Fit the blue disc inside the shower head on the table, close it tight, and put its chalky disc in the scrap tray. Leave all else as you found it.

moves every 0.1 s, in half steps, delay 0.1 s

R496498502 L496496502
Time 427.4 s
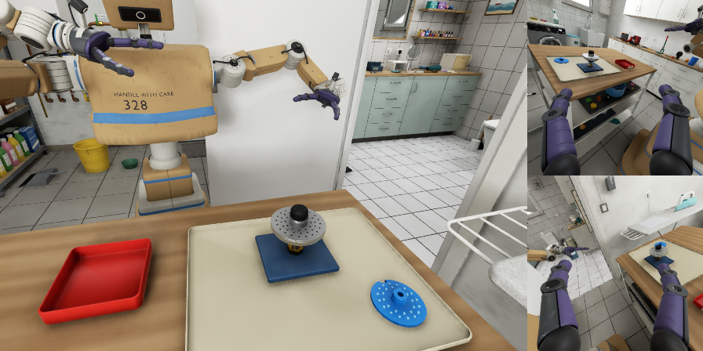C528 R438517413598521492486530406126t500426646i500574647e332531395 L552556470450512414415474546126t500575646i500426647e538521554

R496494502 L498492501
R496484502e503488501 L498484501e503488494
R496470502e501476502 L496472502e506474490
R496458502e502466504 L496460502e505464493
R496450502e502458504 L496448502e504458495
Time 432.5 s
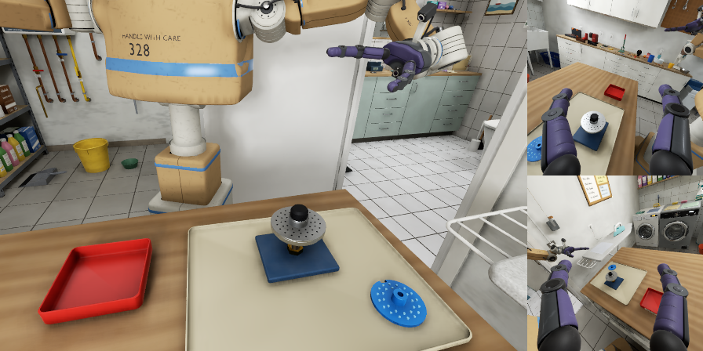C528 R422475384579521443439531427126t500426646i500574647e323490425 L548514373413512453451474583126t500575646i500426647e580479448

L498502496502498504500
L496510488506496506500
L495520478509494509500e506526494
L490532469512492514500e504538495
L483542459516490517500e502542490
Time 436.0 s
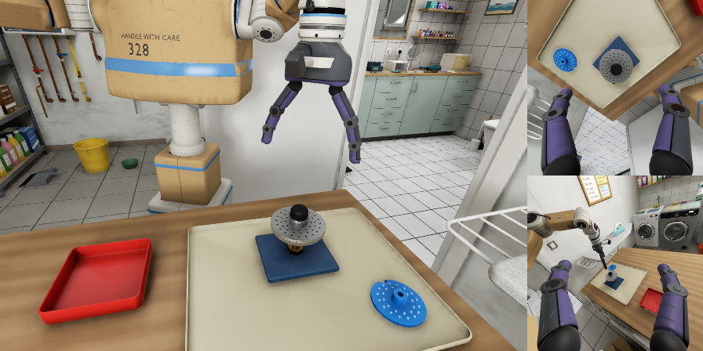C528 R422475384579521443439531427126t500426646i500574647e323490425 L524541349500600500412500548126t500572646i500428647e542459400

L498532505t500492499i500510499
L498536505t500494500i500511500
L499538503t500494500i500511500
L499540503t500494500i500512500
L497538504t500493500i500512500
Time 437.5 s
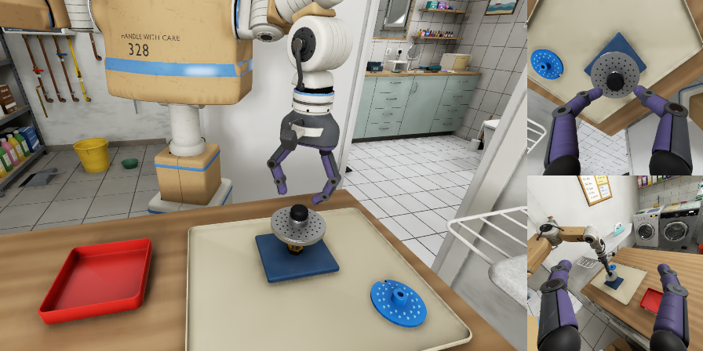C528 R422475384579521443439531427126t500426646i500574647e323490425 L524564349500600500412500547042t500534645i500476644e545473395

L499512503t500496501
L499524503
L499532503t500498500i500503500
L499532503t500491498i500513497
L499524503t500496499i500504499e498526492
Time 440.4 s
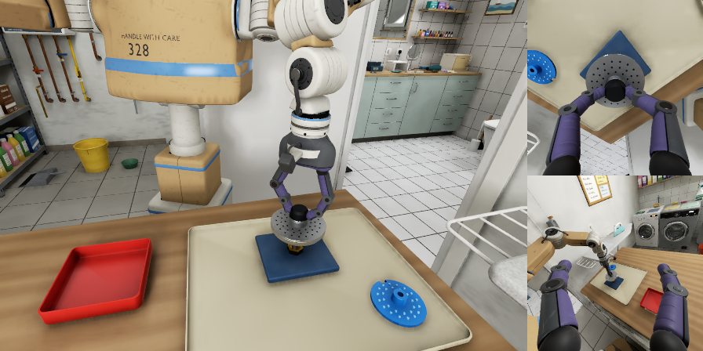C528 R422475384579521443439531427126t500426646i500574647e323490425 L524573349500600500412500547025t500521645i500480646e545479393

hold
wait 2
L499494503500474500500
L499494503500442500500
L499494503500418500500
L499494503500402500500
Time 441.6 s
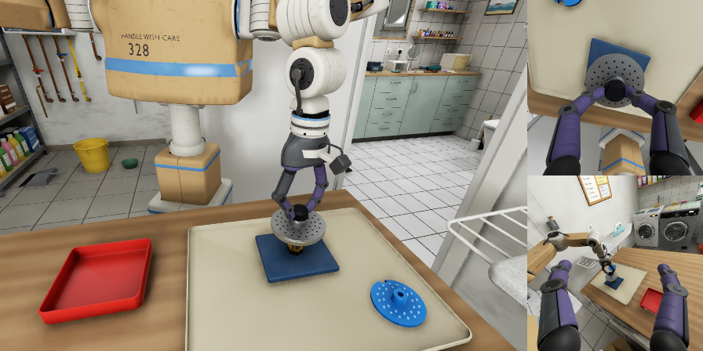C528 R422475384579521443439531427126t500426646i500574647e323490425 L524573349500600500421500439024t500521645i500480646e548484394

L497494504500392500500
L496494502500394500500e490502494
L496494502500394500500
L496494502500394500500e493504495
L496494502500392500500e494496497
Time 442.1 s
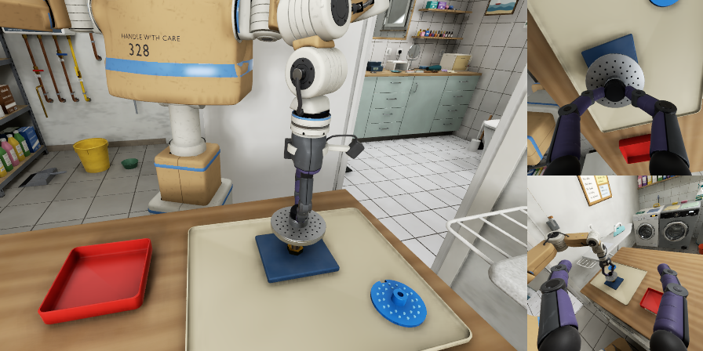C528 R422475384579521443439531427126t500426646i500574647e323490425 L524573349500600500505500400024t500520645i500480646e548484394

L496494502500392500500
L496494502499392498500e494496497
L496494502500390500500
L496494502500392500500e496498497
L496494502500392500500
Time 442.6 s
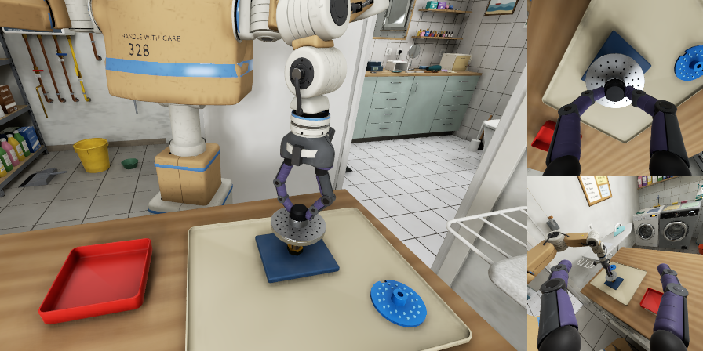C528 R422475384579521443439531427126t500426646i500574647e323490425 L524573349500600500591500458024t500521645i500480646e547484394

L498494501499394498500e494496497
L498494501499396498500e494496497
L498494501500394500500
L498494501498392501500e494498497
L498494501499394498500
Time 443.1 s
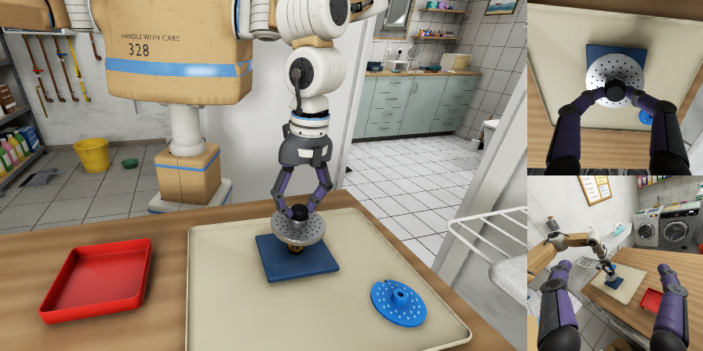C528 R422475384579521443439531427126t500426646i500574647e323490425 L524573349500600501590500543024t500521645i500480646e547485394

L498494501499392498500e494496497
L498494501500394500500
L498494501498394501500e496504497
L501494502500400500500e494498497
L501494502500436500500
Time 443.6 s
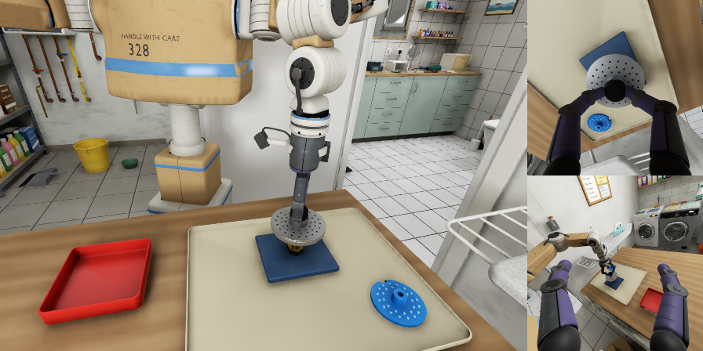C528 R422475384579521443439531427126t500426646i500574647e323490425 L524573349500600500515500599024t500521645i500480646e547484394

L499494503499476498500
hold
hold
L499494503500504500500t500478491i500531486
L499494503500510500500t500492498i500511497
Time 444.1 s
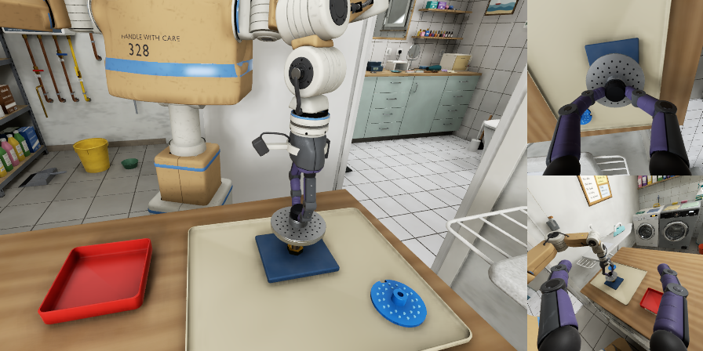C528 R422475384579521443439531427126t500426646i500574647e323490425 L524573349500600500487500599024t500521645i500480646e547484394

L499494503500526500500t500501500i500499500
L499496503500548500500t500503500i500497500e488488495
L499496503500576500500t500504499i500496499
L499496503500598500500
L499498503500606500500i500498500
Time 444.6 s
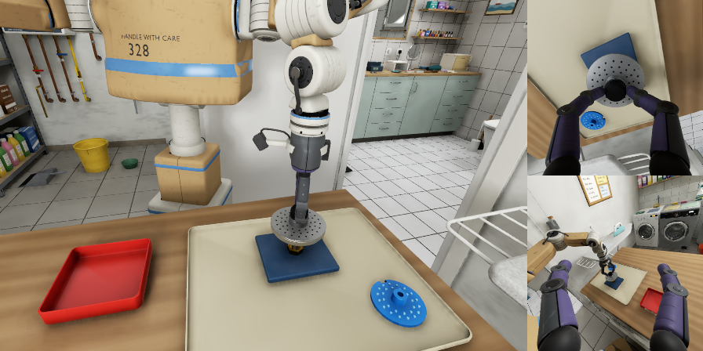C528 R422475384579521443439531427126t500426646i500574647e323490425 L524572349500600500531500595032t500525646i500476646e547481394

L499498503500608500500i500498500
L500496504500610500500t500501501
L499496503500610500500
L497496504500608500500i500499501e493502495
L497498504500608500500
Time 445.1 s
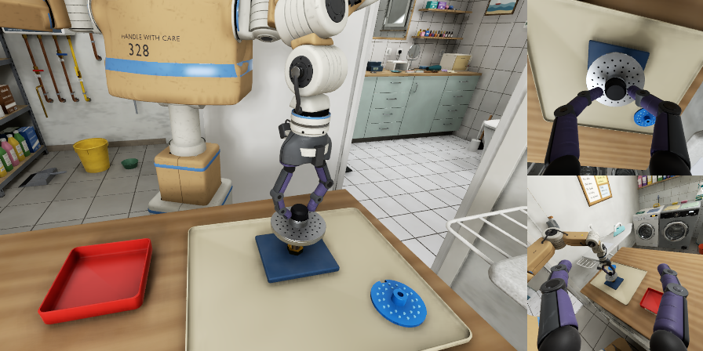C528 R422475384579521443439531427126t500426646i500574647e323490425 L524572349500600500594500535036t500527646i500474646e546479394

L500498504500612500500e499506498
L499496503500610500500
L500496504500612500500e496502497
L499496503500612500500
L500498504500610500500e495506496
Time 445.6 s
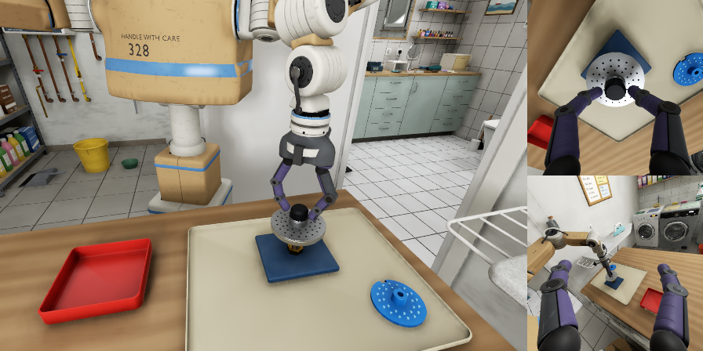C528 R422475384579521443439531427126t500426646i500574647e323490425 L524572349500600500580500440037t500527646i500473647e546480394

L499496503500610500500
L500496504500608500500e496502497
L499496503498610501500
L499498503498610501500e496502497
L499496503499608498500
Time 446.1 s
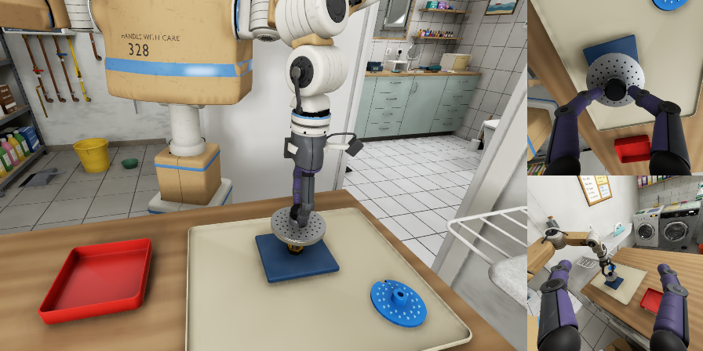C528 R422475384579521443439531427126t500426646i500574647e323490425 L524572349500600500491500400037t500527646i500473647e546480394

L499496503499610498500e496502497
L499496503500608500500
L499498503500608500500e495508496
L499496503500612500500
L499498503500612500500
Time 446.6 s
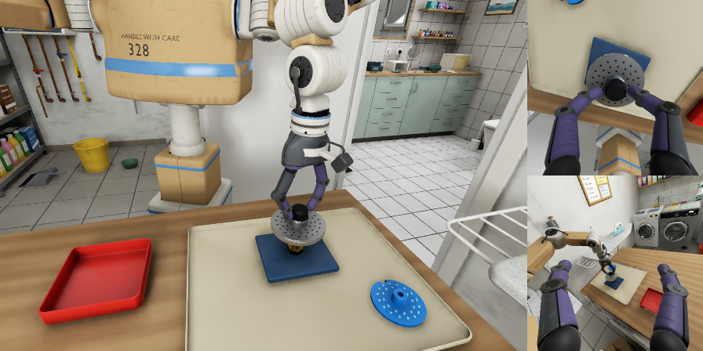C528 R422475384579521443439531427126t500426646i500574647e323490425 L524572349500600500407500462037t500527646i500473647e546480394

L498496501500610500500e493502495
L499496503500610500500
L502498504500602500500
L499496503500566500500
L499496503500524500500
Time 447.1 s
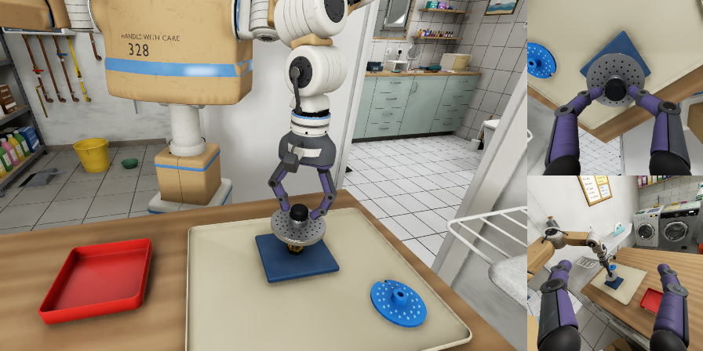C528 R422475384579521443439531427126t500426646i500574647e323490425 L524572349500600500412500548037t500527646i500473647e546479394

hold
hold
L499496503500496500500t500495500i500506500
L499496503500494500500
L499498503500490500500t500495500i500506500
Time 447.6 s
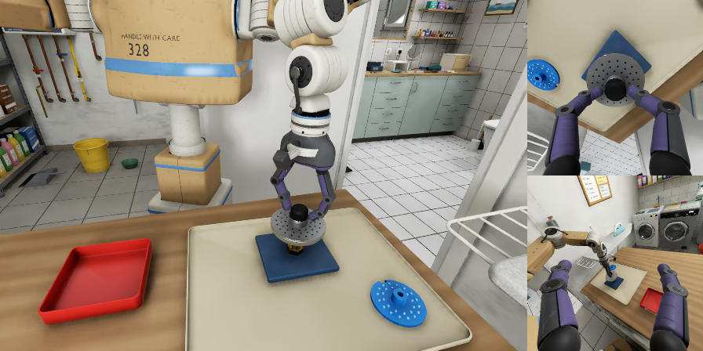C528 R422475384579521443439531427126t500426646i500574647e323490425 L524572349500600500417500556031t500524646i500477647e545478394

L499498503500484500500t500499500i500506500
L499496503500462500500t500495498i500508497
L499496503498436501500t500486495i500519492
L497498504500412500500t500479491i500529486
L497496504500400500500t500478491i500530485
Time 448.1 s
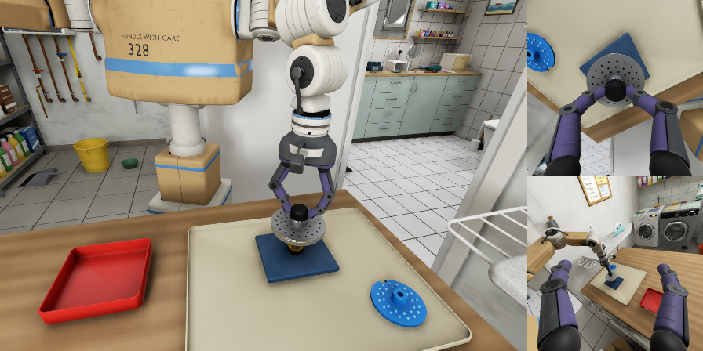C528 R422475384579521443439531427126t500426646i500574647e323490425 L524572349500600500403500523026t500522646i500480646e546480394

L497496504500394500500t500478491i500530485
L497494504500390500500
L497494504500390500500
L497494504500388500500e495510496
L497494504500390500500e494498497
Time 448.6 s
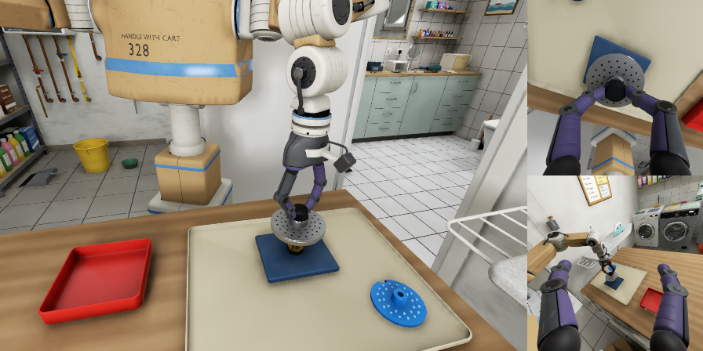C528 R422475384579521443439531427126t500426646i500574647e323490425 L524572349500600500434500425024t500521645i500480646e548484394

L496494502499390498500
L496494502499392498500e494496497
L496494502500388500500
L496494502500392500500e496500497
L496494502500388500500e496500497
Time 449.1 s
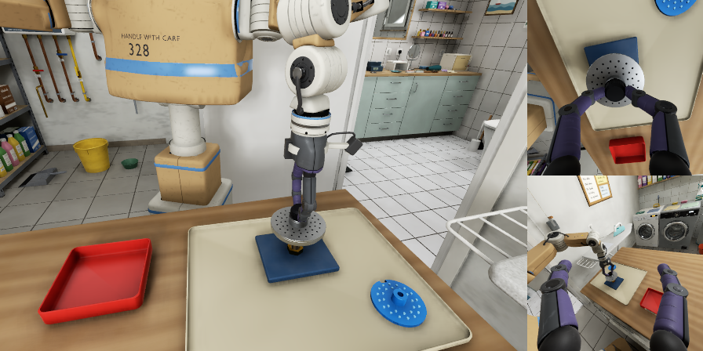C528 R422475384579521443439530427126t500426646i500574647e323490425 L524572349500600500519500402024t500521645i500480646e547484394

L496494502500388500500
L496494500500390500500e490498494
L496494500499390498500
L496494500499390498500e494496497
L497494499498390501500
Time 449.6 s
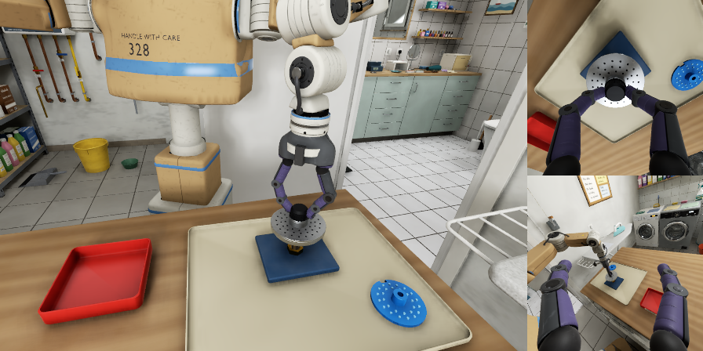C528 R422475384579521443439530427126t500426646i500574647e323490425 L524572349500600500596500472024t500521645i500480646e547484394

L497494499498388501500e494498497
L498494501500390500500
L498494501500390500500e494498497
L500494500500388500500e494498497
L500494500499390498500e494496497
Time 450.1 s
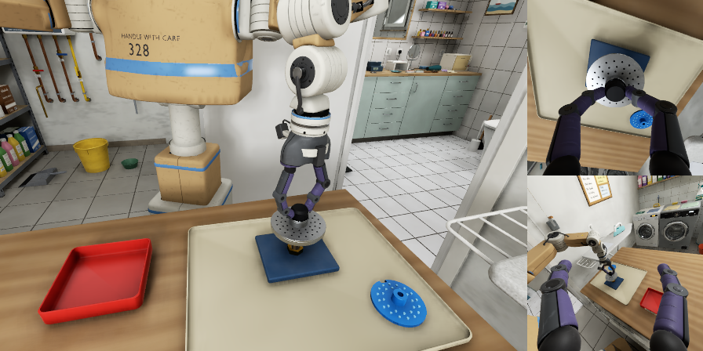C528 R422475384579521443439531427126t500426646i500574647e323490425 L524572349500600501574500567024t500521645i500480646e547484394

L500494500499390498500e494496497
L500494500500390500500
L500494500498390501500e496502497
L501494502497396499500e497494499
L501494502499434498500
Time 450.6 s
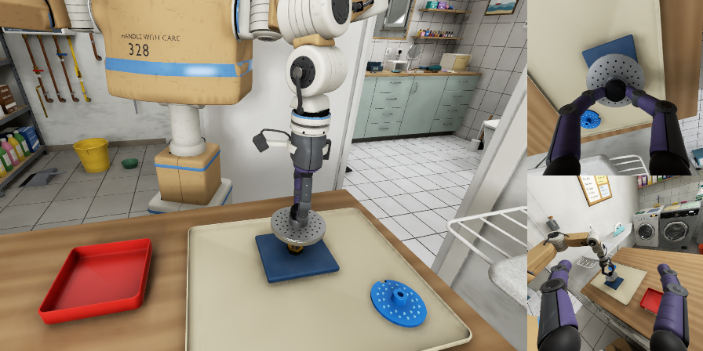C528 R422475384579521443439531427126t500426646i500574647e323490425 L524572349500600500494500600024t500521645i500480646e547484394

L501494502500474500500
hold
hold
L499494503500504500500t500484494i500523491
L499494503500510500500t500494499i500508498
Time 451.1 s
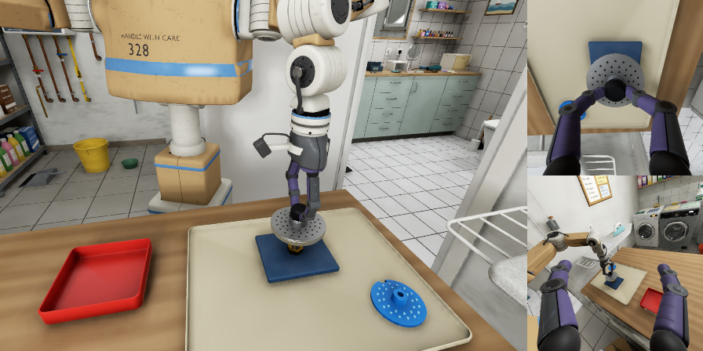C528 R422475384579521443439531427126t500426646i500574647e323490425 L524572349500600500474500597024t500521645i500480646e547484394

L499494503500528500500t500501500i500499500
L499496503500550500500t500503500i500497500
L499496503500578500500t500504499i500496499
L499496503500600500500
L499496503500610500500i500498500e489484497
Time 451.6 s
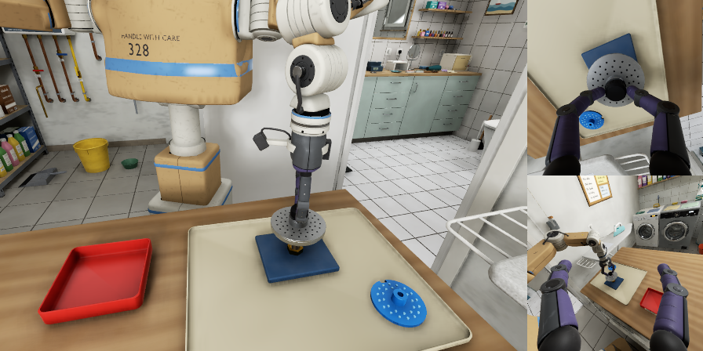C528 R422475384579521443439531427126t500426646i500574647e323490425 L524572349500600500529500596033t500526645i500476646e547482394

L499498503500612500500i500497500
L499496503498612501500t500501501i500498501
L499496503498612501500
L500496504500614500500i500499501e496502497
L497498504499614498500i500499500
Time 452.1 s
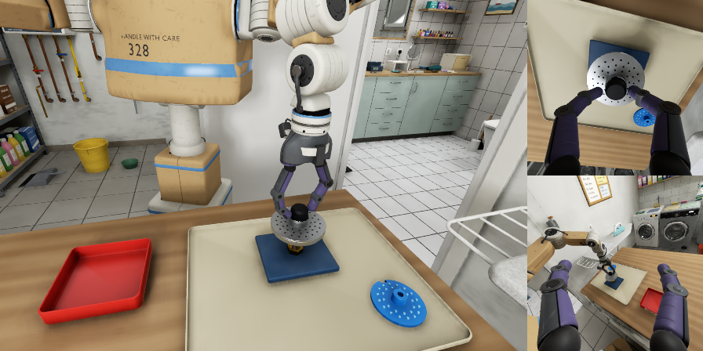C528 R422475384579521443439531427126t500426646i500574647e323490425 L524572349500600500597500525037t500528646i500474647e546479394

L497498504499612498500e495506496
L499496503500614500500
L500498504500614500500e495506496
L499496503500614500500
L500498504500612500500e496502497
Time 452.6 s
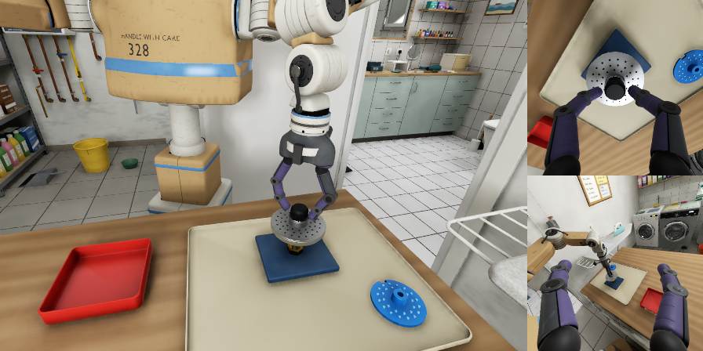C528 R422475384579521443439531427126t500426646i500574647e323490425 L524572349500600500571500430038t500528646i500473647e546480394

L499496503500612500500
L500496504500612500500e496502497
L499496503500612500500
L500498504500610500500e496502497
L499496503498612501500
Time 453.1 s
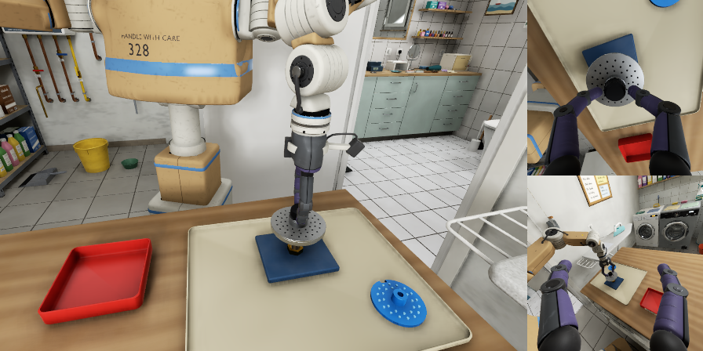C528 R422475384579521443439531427126t500426646i500574647e323490425 L524572349500600501487501401038t500528646i500473647e546479394

L499496503498614501500e496502497
L499496503499614498500e495506496
L499498503499610498500
L499498503500614500500e496502497
L499496503500612500500
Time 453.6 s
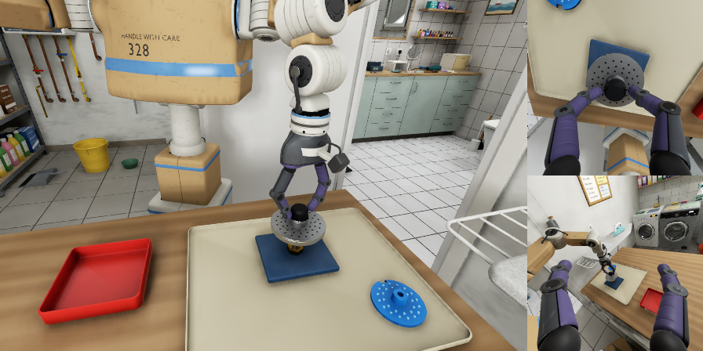C528 R422475384579521443439531427126t500426646i500574647e323490425 L524572349500600500404500471038t500528646i500473647e546479394

L501496502500610500500e496502497
L499496503500614500500
L499498503500604500500
L499496503500566500500
L499496503500524500500
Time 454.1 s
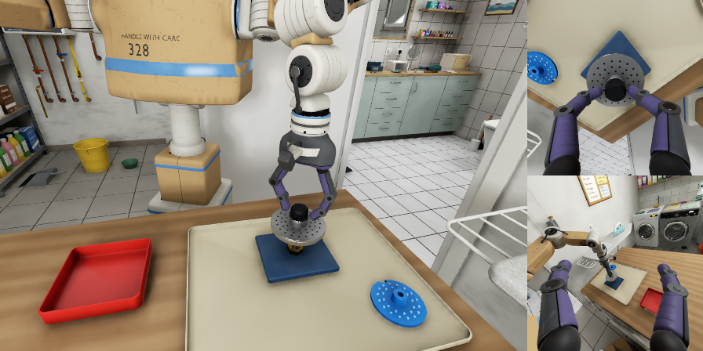C528 R422475384579521443439531427126t500426646i500574647e323490425 L524572349500600500416500554038t500528646i500473647e546478394

hold
L499498503500500500500
hold
L499496503t500494500i500505500
L499496503500496500500
L499496503500494500500t500494500i500505500
L499496503500490500500t500500499i500505500
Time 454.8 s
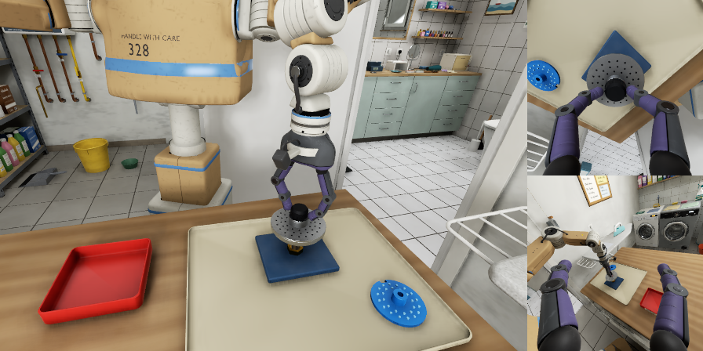C528 R422475384579521443439531427126t500426646i500574647e323490425 L524572349500600500418500557032t500524646i500476647e545478394

L499496503500482500500i500505500
L499498503498462501500t500491497i500511497
L499498503500438500500t500482494i500522491
L500496504500414500500t500476491i500531485
L500496504500398500500t500483494i500522490
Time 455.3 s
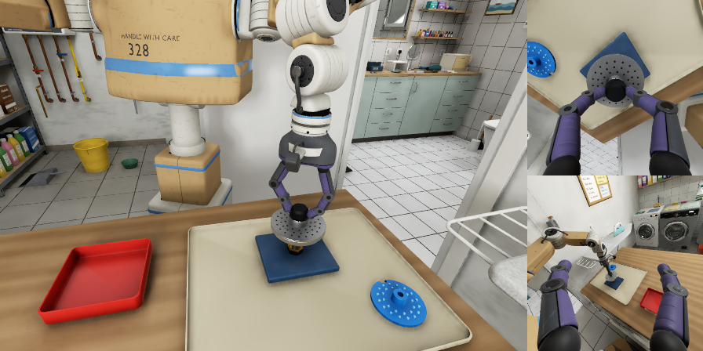C528 R422475384579521443439531427126t500426646i500574647e323490425 L524572349500600500403500524026t500522646i500479646e546480394

L500496504500390500500t500487496i500518493
L500496504500388500500t500485495i500521492
L497496504500388500500t500483494i500524490
L497496504500392500500t500480492i500527488e493504495
L497496504500390500500t500478491i500530486
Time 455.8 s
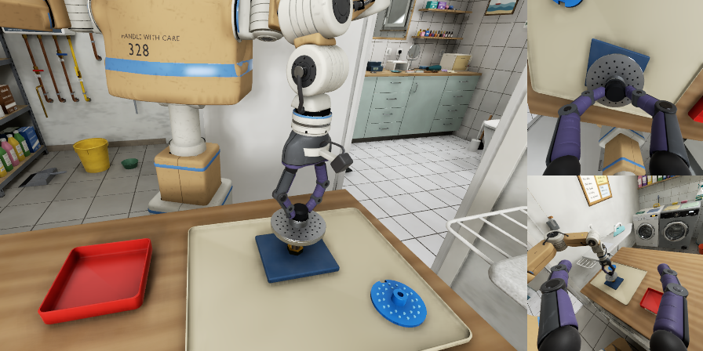C528 R422475384579521443439530427126t500426646i500574647e323490425 L524572349500600500427500431025t500521646i500479646e548484394

L497496504500390500500t500479491e494498497
L497496504500390500500
L497496504500390500500e490502494
L496496502500390500500e490498494
L496496502500390500500
